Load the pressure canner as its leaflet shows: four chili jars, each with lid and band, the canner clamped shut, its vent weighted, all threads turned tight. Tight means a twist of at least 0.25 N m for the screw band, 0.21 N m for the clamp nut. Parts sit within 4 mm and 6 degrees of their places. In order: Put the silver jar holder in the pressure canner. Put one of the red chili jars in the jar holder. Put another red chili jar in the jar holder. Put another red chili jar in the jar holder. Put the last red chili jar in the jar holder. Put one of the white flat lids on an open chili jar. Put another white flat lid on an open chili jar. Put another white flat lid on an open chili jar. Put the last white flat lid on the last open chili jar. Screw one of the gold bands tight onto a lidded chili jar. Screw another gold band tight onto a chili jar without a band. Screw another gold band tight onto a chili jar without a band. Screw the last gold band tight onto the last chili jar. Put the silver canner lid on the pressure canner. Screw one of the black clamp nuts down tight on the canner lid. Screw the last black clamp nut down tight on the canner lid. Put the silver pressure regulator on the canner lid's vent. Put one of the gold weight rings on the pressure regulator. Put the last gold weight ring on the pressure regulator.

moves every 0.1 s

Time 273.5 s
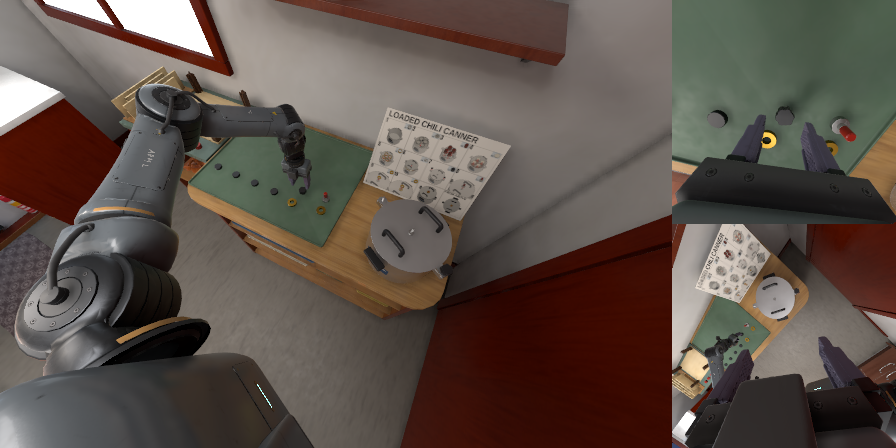C563 R556514282504598519542516410094e551495201 L465683387500600500596500471050e422573342 E547563

hold
hold
L500511500
L501522499
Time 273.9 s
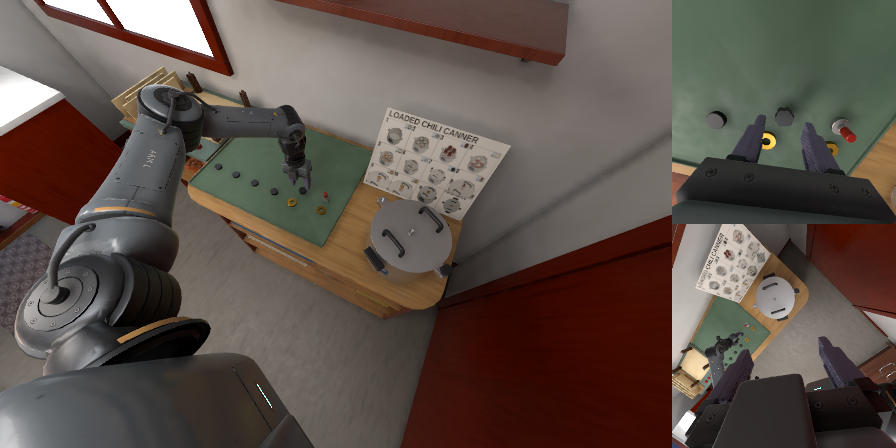C563 R556514282504598519542516410094e551495201 L465685387500600500596500471050e423574342 E547563

L501525498
L500520500
L500514500
L500509500
